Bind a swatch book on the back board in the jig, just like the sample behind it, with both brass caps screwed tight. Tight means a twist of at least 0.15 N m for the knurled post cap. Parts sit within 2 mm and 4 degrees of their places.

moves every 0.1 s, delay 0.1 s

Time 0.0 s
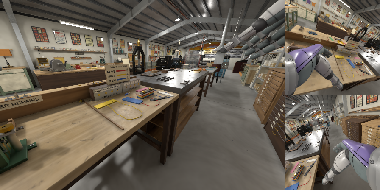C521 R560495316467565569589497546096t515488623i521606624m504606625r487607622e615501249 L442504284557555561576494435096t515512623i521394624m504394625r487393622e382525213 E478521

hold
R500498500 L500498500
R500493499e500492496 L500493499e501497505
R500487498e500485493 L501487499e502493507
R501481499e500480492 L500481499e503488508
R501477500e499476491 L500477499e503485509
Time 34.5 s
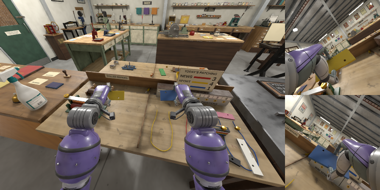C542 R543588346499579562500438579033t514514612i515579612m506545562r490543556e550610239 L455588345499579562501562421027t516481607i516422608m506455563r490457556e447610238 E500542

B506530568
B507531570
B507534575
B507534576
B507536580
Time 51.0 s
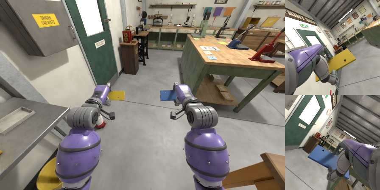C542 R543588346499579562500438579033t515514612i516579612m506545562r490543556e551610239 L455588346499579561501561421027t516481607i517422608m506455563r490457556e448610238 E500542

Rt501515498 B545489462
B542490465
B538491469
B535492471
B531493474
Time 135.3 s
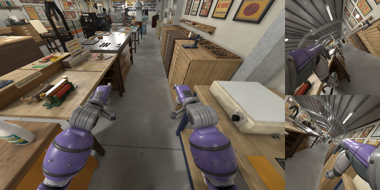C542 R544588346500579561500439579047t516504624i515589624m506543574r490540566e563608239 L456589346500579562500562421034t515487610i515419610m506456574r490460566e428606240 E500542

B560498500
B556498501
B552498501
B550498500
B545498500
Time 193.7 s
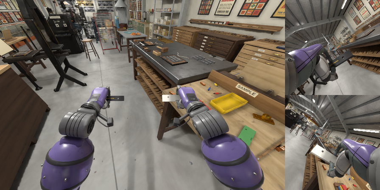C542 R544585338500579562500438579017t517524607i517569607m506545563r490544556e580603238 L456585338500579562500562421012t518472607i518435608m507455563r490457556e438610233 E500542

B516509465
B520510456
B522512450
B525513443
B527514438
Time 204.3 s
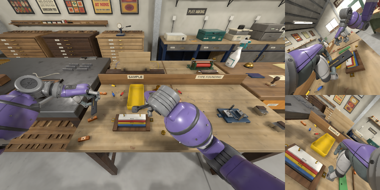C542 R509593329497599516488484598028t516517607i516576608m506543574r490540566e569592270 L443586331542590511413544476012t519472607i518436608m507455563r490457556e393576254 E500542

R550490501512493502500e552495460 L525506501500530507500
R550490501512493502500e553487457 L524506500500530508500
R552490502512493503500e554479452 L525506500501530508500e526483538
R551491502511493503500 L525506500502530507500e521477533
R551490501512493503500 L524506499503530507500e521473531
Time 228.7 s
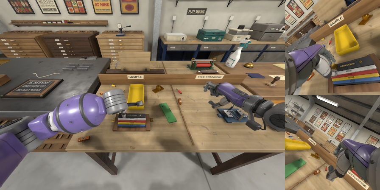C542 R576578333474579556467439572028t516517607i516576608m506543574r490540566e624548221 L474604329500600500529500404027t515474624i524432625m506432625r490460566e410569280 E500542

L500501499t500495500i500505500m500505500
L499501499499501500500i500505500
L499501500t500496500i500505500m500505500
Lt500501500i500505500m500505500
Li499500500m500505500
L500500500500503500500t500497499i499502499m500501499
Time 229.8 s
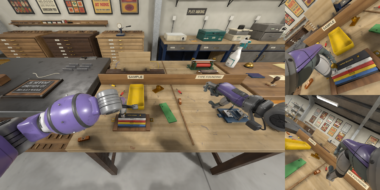C542 R576578333474579556467439572028t516517607i516576608m506543574r490540566e624548221 L473605329499600499505499400016t516470624i524438625m506439625r490460563e405567277 E500542

L501500500500541499500t500489497i498506498m500505498
L500499500499542499500t500487496i498507498r500499497
L500500500499542499500t500486496m500506497
L501500500500542499500i499508498r500499497
L501499500500541499500
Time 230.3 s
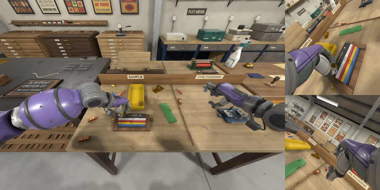C542 R576578333474579556467439572028t516517607i516576608m506543574r490540566e624548221 L474605329499600499434498425015t515469624i524438625m506439625r490459559e394558272 E500542

L500500499499541499500t501487496m500506498r500499498
L500500499500543499500
L500500499500543500500
L500500499500543500500
L500500499500543500500
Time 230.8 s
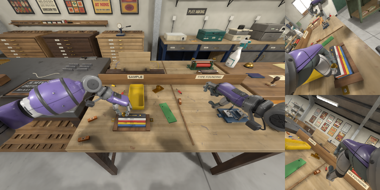C542 R576578333474579556467439572028t516517607i516576608m506543574r490540566e624548221 L474605329499600499400499493015t515469624i524439626m506439625r490458556e399556278 E500542

L500500499500542500500r500499499
L500500500500542500500e532494524
L500500500499543500500
L500500500500540500500
L500500500500533500500
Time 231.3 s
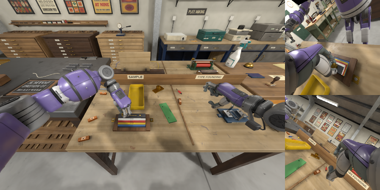C542 R576578333474579556467439572028t516517607i516576608m506543574r490540566e624548221 L473605329500600499427501568015t515469624i524439626m506439625r490457555e416556290 E500542

L500500500500526500500
L500500500500514501500
hold
hold
L499500500500499500500t500490497i499506498m500505498
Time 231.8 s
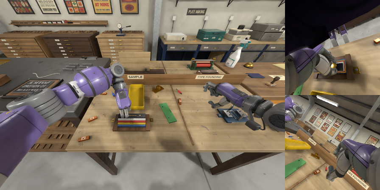C542 R576578333474579556467439572028t516517607i516576608m506543574r490540566e624548221 L473605329499600499458501591015t515469624i524439626m506439625r490457555e425554295 E500542

L499500500500496500500t500497499i500502499m500502499
L500500500501487500500t500501500i500499500m500499500
L500500500501476500500t500501500i500498500m500499500e479502491
L500500500500465500500t500502500i500498500m500498500
L500499500500456500500t501502500i500498500m500498500
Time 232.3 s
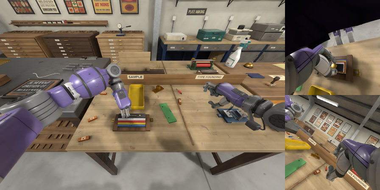C542 R576578333474579556467439572028t516517607i516576608m506543574r490540566e624548221 L473605329499600500441500580019t515471624i524437626m506438625r490457555e420555293 E500542

L500499500500452500500t501504500i500496500m500496500e460504474
L500499500501452500500t500503500
L501500500501452500500t500501500i500497500m500497500r500502504
L501500500501451500500i499499500m500498500r500501505
L500500501500452500500r500501505
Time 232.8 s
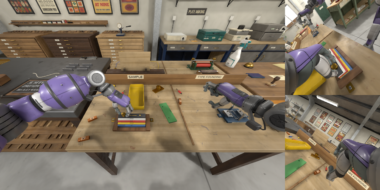C542 R576578333474579556467439572028t516517607i516576608m506543574r490540566e624548221 L474605329498600499400499506027t515475624i524433625m506434625r490458556e401556280 E500542

L500500500500454499500r500501506
L501500500501454499500e492507486
L500500500501454500500r500501504
L499500501500453500500
L500500501500451500500
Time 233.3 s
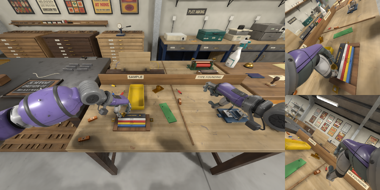C542 R576578333474579556467439572028t516517607i516576608m506543574r490540566e624548221 L474605329499600499432499427027t515475624i524432625m506432625r490460565e394559272 E500542

L500500501501451501500
L500501500501451501500e529517519
L500501500500459501500
L500500500500469501500
L499500500500481501500e516504510
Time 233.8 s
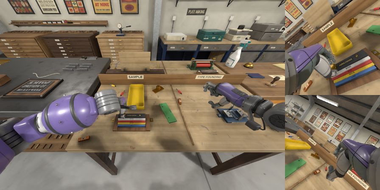C542 R576578333474579556467439572028t516517607i516576608m506543574r490540566e624548221 L474605329500600499512499401027t515475624i524432625m506432625r490460566e406567278 E500542

hold
hold
L499500499500499501500t500499500i500502500m500502500
L498500499500498501500t500496500i500505500m500505500
L499500499500498500500i500505500m500505500
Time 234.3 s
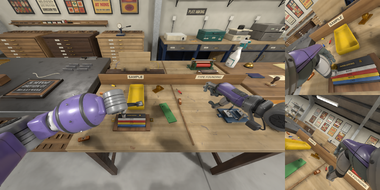C542 R576578333474579556467439572028t516517607i516576608m506543574r490540566e624548221 L473605329500600500529500404027t515474624i523433625m506433625r490460566e410568280 E500542

Lt499496500i500506500m500505500
Lt499501500i500506500m500505500
L500500500500501500500i500501500m500505500
L500500500500504500500m500506500
L500501500500509500500t501494499i499504499m500502499
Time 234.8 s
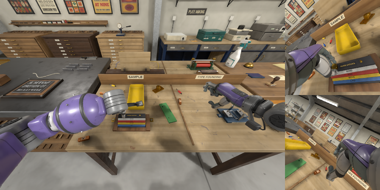C542 R576578333474579556467439572028t516517607i516576608m506543574r490540566e624548221 L473605329500600500531500405019t515473624i524439626m506440626r490460566e410568280 E500542

L500501500500516500500t501489498i499507498m500503497r500500497
L501500499500523500500
L501500500499532500500t500490498m500504498r500500497
L500500500499538500500i499507498r500500497
L500499500500541499500t501489497e475481486
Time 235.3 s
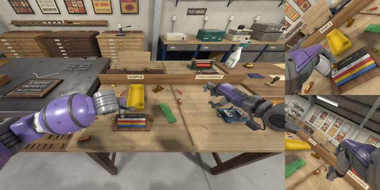C542 R576578333474579556467439572028t516517607i516576608m506543574r490540566e624548221 L473605329499600499494499400016t515471624i524439626m506441625r490460563e402565276 E500542

L500500499500542499500t501490497r500499497
L500500499499541499500t501489497i499508497r500499497
L501500499499542499500t501488497i498509497m499506498
L500500499499542500500t501487497i498510497r500499498
L500500499500542500500i498509497r500499498
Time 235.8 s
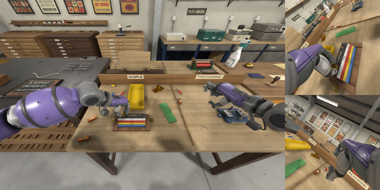C542 R576578333474579556467439572028t516517607i516576608m506543574r490540566e624548221 L473605329499600500425499434015t515470624i524439626m506441625r490459558e393556271 E500542

L500500499500542500500m500506497
L499500499499542500500r500499499
L499500499499543500500
L499500499500543500500
L499500499500542500500
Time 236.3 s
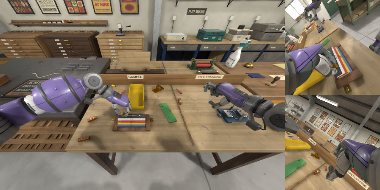C542 R576578333474579556467439572028t516517607i516576608m506543574r490540566e624548221 L473605329499600500400499508015t515470624i524439626m506441625r490457556e401556279 E500542

L499500499499543500500e531495524
L499501499499542500500
L498501499500540500500t501492498i499508498m500504499
L498500499500534500500
L499500500500524501500
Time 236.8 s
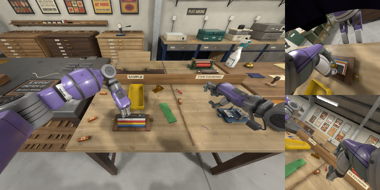C542 R576578333474579556467439572028t516517607i516576608m506543574r490540566e624548221 L473605328500600499436501577015t514470624i524439626m506441625r490457556e418555292 E500542

L499501500500513501500t502490497i499508497m500505498
Lt502488497i498509497
L498500500t502486496m500505498
hold
Lt502490497i499507497m500504498
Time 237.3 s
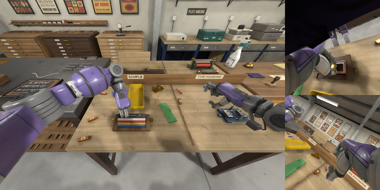C542 R576578333474579556467439572028t516517607i516576608m506543574r490540566e624548221 L473605328500600499456501590015t514471624i523440626m506441625r490457556e423554295 E500542

Lt501497499i500502499m500501499
L499500500501496500500t500501500i500499500m500499500
L499500500501486500500t500501500i500499500m500499500
L499500500500475500500t500502500i500498500m500498500e479501490
L499500500500464500500t500502500i500498500m500498500
L500500500501455500500t501505500i500494500m500494500r500501502
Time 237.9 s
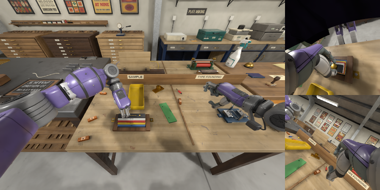C542 R576578333474579556467439572028t516517607i516576608m506543574r490540566e624548221 L473605328499600499434500575020t513473624i524437626m506438626r490457556e419554292 E500542

L500500500501451500500t501502500m500493500r500501505
L501499500500450500500t501500500r500501505e463500472
L501498500500450499500m500499500r500501506
L501499501501451499500t501499500r500501505
L501499501501452499500
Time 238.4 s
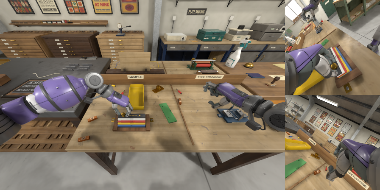C542 R576578333474579556467439572028t516517607i516576608m506543574r490540566e624548221 L473605329498600499400498494028t514475624i524432626m506431626r490459563e400555279 E500542

L501499500501453499500e485503482
L501499499501453499500r500500501
L501499500501454499500
L500499501501453500500
L500500501501452500500
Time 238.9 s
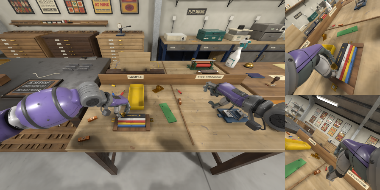C542 R576578333474579556467439572028t516517607i516576608m506543574r490540566e624548221 L473605329499600499441499419028t515475624i524432626m506432626r490459566e394557271 E500542

L500500501501451500500
L500500500501451500500
L500500500500460500500e529512519
L500501499500469501500
L499500500500482501500
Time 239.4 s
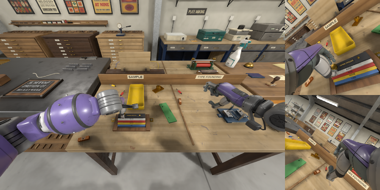C542 R576578333474579556467439572028t516517607i516576608m506543574r490540566e624548221 L473605329500600500520500402028t515475624i524432626m506432626r490459566e406567278 E500542

L500500500
hold
hold
L500501499t500499500i500503500m501502500
L501501499500502500500t500496500i500506500m501505500
Lt500496500i500506500m500505500
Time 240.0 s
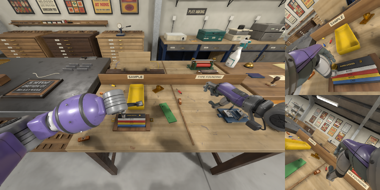C542 R576578333474579556467439572028t516517607i516576608m506543574r490540566e624548221 L473605329500600500530500405027t515474624i524433626m506432626r490459566e410568280 E500542

Lt500496501i500507500m500506500
Lt500496500i500506499m500506499
Lt500499499i500502499m500501499
L500501499499504500500t501494497i499504498m500503498r500500499
L500500499500509500500t501488496i498506498m499505497r500500497
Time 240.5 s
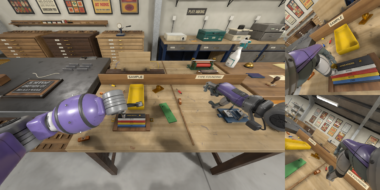C542 R576578333474579556467439572028t516517607i516576608m506543574r490540566e624548221 L473605329500600500529500404017t515471625i524439626m507438626r490459566e409568280 E500542

L500500500500516500500t501486496i498508497m499507497
L500500500500523500500r500500497
L500499500500532500500i499508498r500500497e476484487
L500499500500539500500m500505498
L500499500499541499500r500499497
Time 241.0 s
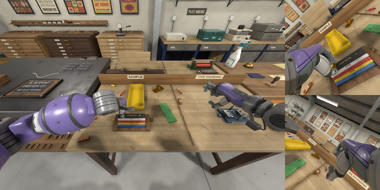C542 R576578333474579556467439572028t516517607i516576608m506543574r490540566e624548221 L473605329499600499492499400015t516470624i524439625m506439625r490459562e401564276 E500542

L500500500499542499500
L501499500500542499500
L501499500500542499500t500487496r500499497
L500499500500542499500
L500499499500543499500
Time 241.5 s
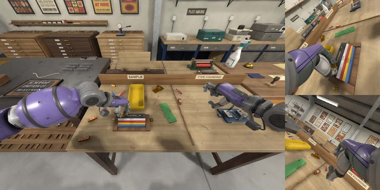C542 R576578333474579556467439572028t516517607i516576608m506543574r490540566e624548221 L473605328499600499424499435015t516470624i524440626m506439625r490458558e393556272 E500542

L500500499500542500500
L501500499500542500500
L501499499499542499500
L500499499499543499500
L500500499500542500500e529497524
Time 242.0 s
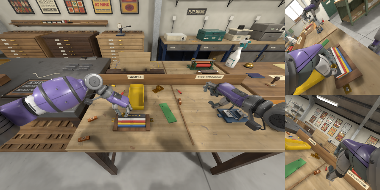C542 R576578333474579556467439572028t516517607i516576608m506543574r490540566e624548221 L473605328500600499400500510015t515470624i524440626m506439625r490457556e401556280 E500542

L500500499500542500500
L500500500500542500500
L500500500500541501500
L500500500500534501500
L500500499500525501500t499487496r500499500
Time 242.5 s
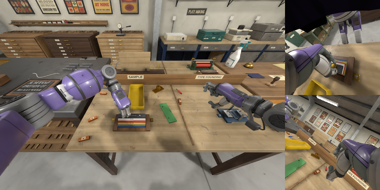C542 R576579333474579556467439572028t516517607i516576608m506543574r490540566e624548221 L473605328500600499437501578015t515470624i524440626m506439625r490457556e418555292 E500542

L500500499501514501500
hold
hold
L500500500500499500500t500490498i499505498m500504499e498497501
L500500500500496500500t500497499i500502499m500501499
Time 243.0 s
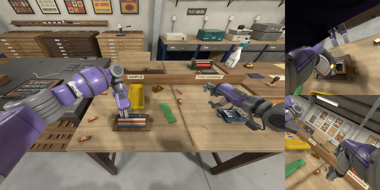C542 R576579333474579556467439572028t516517607i516576608m506543574r490540566e624548221 L473605328500600500458500591015t514470624i524440626m506439625r490457556e424554295 E500542

L500500500500487500500t501500500i500499500m500499500
L500500499500476500500t500501500i500498501
L500500499500464500500t500501500i500498500m500498500
L500500500500456501500t501502500i500497500m500497500e464504478
L500499500500452500500t501503500i500496500m500496500
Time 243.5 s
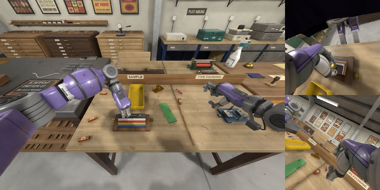C542 R576578333474579556467439572028t516517607i516576608m506543574r490540566e624548221 L473605328500600500429500570020t514473624i524438626m506437625r490457556e416555290 E500542

L500499500501452500500t501502500i500496500m500497500r500501501
L500500501501452500500t501500500i500495500m500498500r500502504e467497473
L500500501501452500500t500499500m500498500r500503506
L500500500500452500500r500502507
L500500500500454499500i500500499r500501505
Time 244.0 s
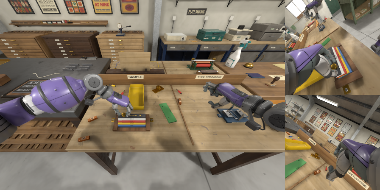C542 R576578333474579556467439572028t516517607i516576608m506543574r490540566e624548221 L473605329498600499401498486027t515474624i524432626m506433625r490459560e397555277 E500542

L500500501501453499500m501500500r500500503e492510486
L500500501501454500500r500500502
L500500501501453500500
L500500501501453500500
L499501500500451500500
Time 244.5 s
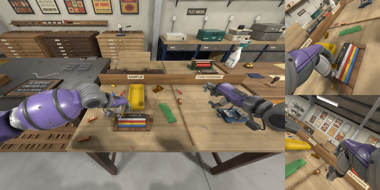C542 R576578333474579556467439572028t516517607i516576608m506543574r490540566e624548221 L473605329499600499447499415027t515474624i524432625m507432625r490460566e395559272 E500542

L499501500500451501500e529517520
L500500500500459501500
L500500500500469501500e525508516
L499501499500481501500
hold
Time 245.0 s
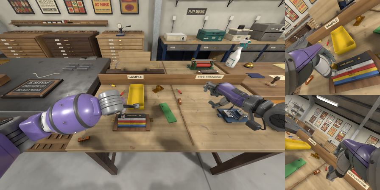C542 R576578333474579556467439572028t516517607i516576608m506543574r490540566e624548221 L473605329501600500523500403027t515474624i524432625m507432625r490460566e407567279 E500542

L500501500
hold
Lt500499500m500501500
L501500500t500496500i500503500m500504500
L501499500
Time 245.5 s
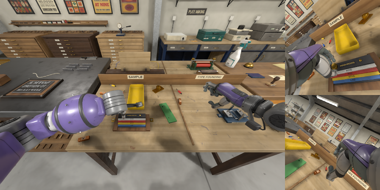C542 R576578333474579556467439572028t516517607i516576608m506543574r490540566e624548221 L473605329500600500529500404026t515474624i524432625m507432625r490460566e409568280 E500542

Lt500496500m500504500
Lt500499500i500503500m500504500
Lt500501500m500504500
L500500501i500503500m500499500
L500500500500503500500i500503501
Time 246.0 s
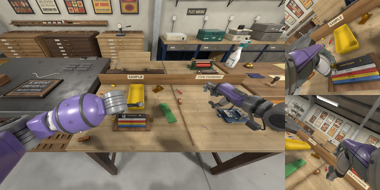C542 R576578333474579556467439572028t516517607i516576608m506543574r490540566e624548221 L473605329500600500529500404019t515471624i524437625m507438625r490460566e409568281 E500542

L501500500500508500500i500503501
L500500500500515500500
L500500500499521500500t501495499i499501499m500502500
L500500500499530500500t501491498i499503498m499504499r500500497
L500500500500538500500t501490497i499504498m499505498e474483485
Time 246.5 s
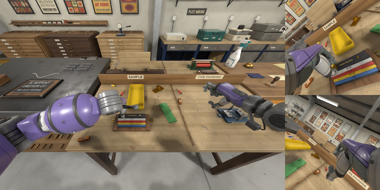C542 R576578333474579556467439572028t516517607i516576608m506543574r490540566e624548221 L474605329499600499508499400019t515472624i524439626m507437625r490460566e405565278 E500542

L500500500500541499500t500489497i499505498r500500497
L500499500499543499500t500489497i499506498m500505498r500500497
L500499500499542499500t499488497
L501500500500542499500r500500497
L501500500500542499500i499507498m500506498r500499497
